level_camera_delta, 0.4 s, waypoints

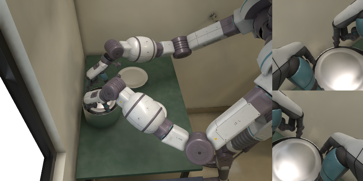R -212 997 958, 3 99 -13, -96 -1 -27, 74, tips 18 -6 153, 19 119 155, 9 56 79. L -204 999 823, 1 99 14, 99 1 -12, 69, tips 19 5 154, 19 -114 155, 9 -56 79. Base. Camera 1141, 0 72 69, 100 0 0

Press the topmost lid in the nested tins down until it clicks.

R500495501500500500505t502497500i501505499m500499507 L500495498500500500508t501505499i502490499m500502509 B500500500
